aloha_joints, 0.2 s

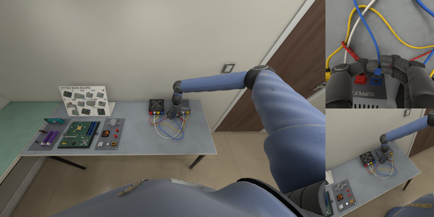R joints 79 29 -110 94 -65 -11 62, 725 -117 843, 0 1 -100, -5 100 1, 3, tips 0 -14 158, 15 9 159, -15 13 161. Torso joints 888. Base. Camera 135 -6 1698, 63 0 -77, -1 -100 0
[1.386, 0.499, -1.928, 1.644, -1.130, -0.197, 1.085, 0.02, 0.000, -0.014, 0.158, 0.015, 0.009, 0.159, -0.015, 0.013, 0.161, 0.888, 0.000, 0.000, 0.000]

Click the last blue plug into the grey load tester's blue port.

[1.386, 0.493, -1.931, 1.638, -1.131, -0.205, 1.085, 0.00, 0.000, -0.010, 0.156, 0.015, 0.007, 0.158, -0.015, 0.007, 0.158, 0.888, 0.000, 0.000, 0.000]
